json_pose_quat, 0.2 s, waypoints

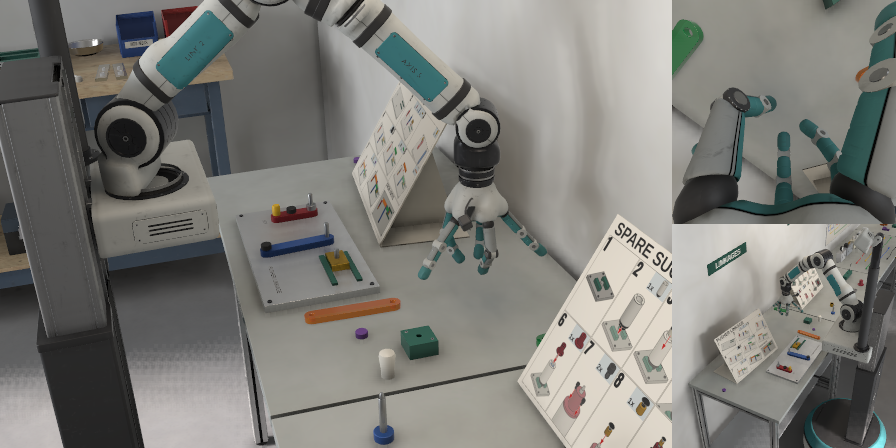R 592 -198 99, -1 1 -100, -3 100 1, 42, tips 0 -28 146, 113 -37 129, 17 24 147, -17 23 146, -109 -35 133. Base. Camera 48 -1421 803, 21 88 -42, 96 -27 -7
{"arm": {"position": [0.592, -0.198, 0.099], "rotation": [0.003, 0.017, -1.000, -0.006], "gripper": 0.042, "thumb": [0.000, -0.028, 0.146], "index": [0.113, -0.037, 0.129], "middle": [0.017, 0.024, 0.147], "ring": [-0.017, 0.023, 0.146], "little": [-0.109, -0.035, 0.133]}, "base": [0.000, 0.000, 0.000]}

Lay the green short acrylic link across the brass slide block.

{"arm": {"position": [0.622, -0.244, 0.098], "rotation": [0.000, 0.020, -1.000, -0.001], "thumb": [0.000, -0.029, 0.146], "index": [0.112, -0.036, 0.130], "ring": [-0.018, 0.024, 0.146], "little": [-0.113, -0.036, 0.129]}}
